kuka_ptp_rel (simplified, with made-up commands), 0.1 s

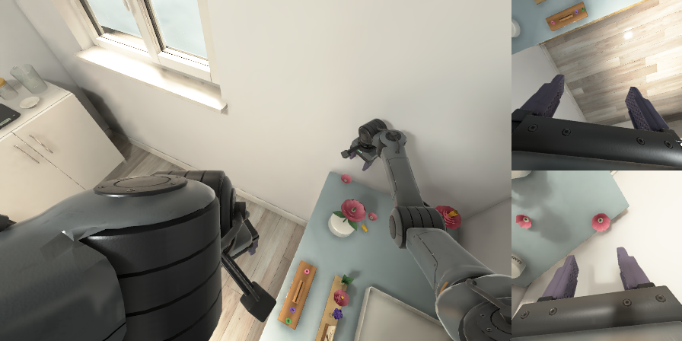R joints 24 35 27 51 -34 -79 84, 461 -699 992, 0 -22 -98, 100 1 -1, 60. L joints 152 3 -117 119 -37 44 -148, 319 -34 1363, 0 0 -100, 0 100 0, 94. Torso joints 714. Base. Camera 220 -38 1755, 47 -30 -83, -53 -85 0

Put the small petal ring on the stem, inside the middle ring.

R: PTP_REL {A1 0.76, A2 1.04, A3 -2.23, A4 -2.53, A5 0.14, A6 3.21, A7 -2.94}
